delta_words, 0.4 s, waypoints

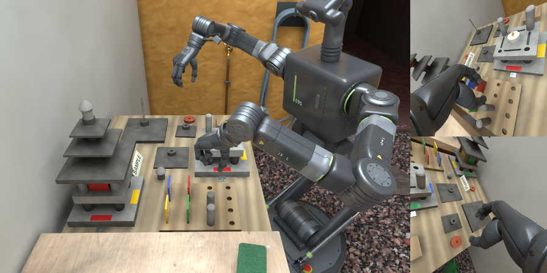R -74 504 1132, 1 100 0, -76 0 -65, 51, tips 15 13 124, 24 79 125, 6 80 125, -10 40 66, -22 39 59. L 26 553 671, 0 100 1, 72 0 -70, 32, tips 15 -23 124, 24 -71 125, 7 -71 126, -10 -40 66, -22 -39 60. Base. Camera 700, 0 56 83, 100 0 0

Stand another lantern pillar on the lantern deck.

R right 0t500500500i500500500m500500500r500500500l500500500 L left 9 down 60 near 49 tipaway 0t500500500i500499500m500500500r500500499l500500500 B500500500
